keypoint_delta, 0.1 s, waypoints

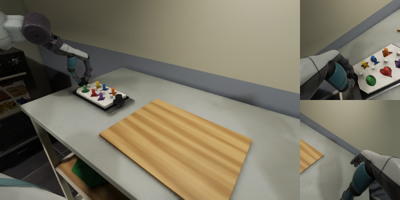R 387 130 99, 0 100 1, 60 0 80, 119, tips 21 -14 152, 30 130 154, 6 130 155. L -313 303 698, 0 100 0, -56 0 -83, 16, tips 21 -40 153, 34 -74 154, 8 -78 154. Camera 362, 1 51 86, 100 -3 0

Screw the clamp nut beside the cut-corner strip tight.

R500500500500500500499500500t500500500i500500500m500500500 L500498501509499511486499491t502479493i498510497m500509496
